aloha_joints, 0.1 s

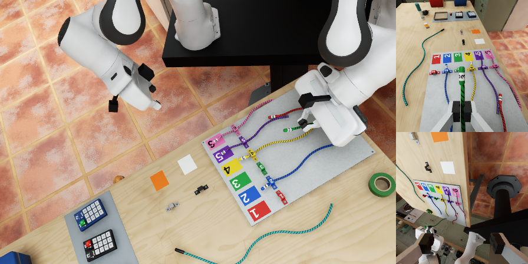R joints -5 -11 -6 141 39 56 22, 517 -362 1020, 10 53 -84, -82 -44 -38, 80. L joints 100 26 -73 132 114 44 62, 567 42 971, 39 -70 -60, -87 -49 0, 5. Camera 1003 -3 1793, -43 -24 -87, -13 97 -21
[1.737, 0.454, -1.267, 2.296, 1.990, 0.772, 1.074, 0.06, -0.083, -0.186, -0.097, 2.462, 0.685, 0.978, 0.388, 1.00]

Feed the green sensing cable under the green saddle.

[1.696, 0.555, -1.176, 2.274, 2.044, 0.767, 1.101, 0.00, -0.083, -0.188, -0.095, 2.464, 0.686, 0.975, 0.388, 1.00]
